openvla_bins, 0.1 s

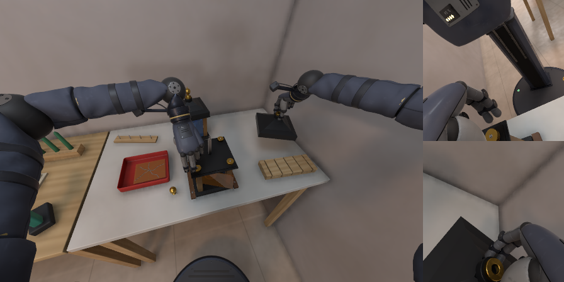R 312 -121 666, 0 71 70, 12 -70 70, 30, tips 15 23 124, 24 69 125, 6 68 125, -10 43 56, -22 42 51. L -80 70 467, 0 71 70, -41 -64 65, 34, tips 15 -22 124, 24 -71 125, 6 -71 126, -10 -40 66, -21 -39 60. Base. Head 0 45. Camera 589, 0 -71 -71

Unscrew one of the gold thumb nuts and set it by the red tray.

135 137 144 128 130 130 40 128 128 128 128 128 128 128 128 128 128 128 128 128 128 128 131 128 129 128 149 148 91 128 128 128 128 128 128 128 128 128 128 128 128 128 128 128 128 128 128 128 128
